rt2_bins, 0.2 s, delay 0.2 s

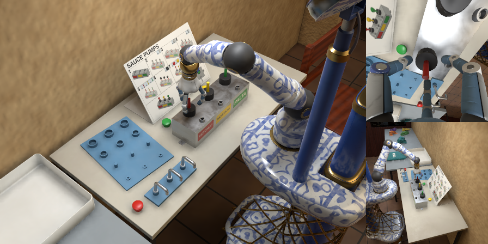R 479 101 961, 0 0 -100, -99 16 0, 68, tips 0 -42 146, 36 21 146, -36 21 146. Base. Camera -316 1070 2153, 45 -53 -72, -77 -64 -1

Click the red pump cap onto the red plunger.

0 122 154 132 128 128 147 134 128 128 128 128 128 128 128 128 128 128 128 128
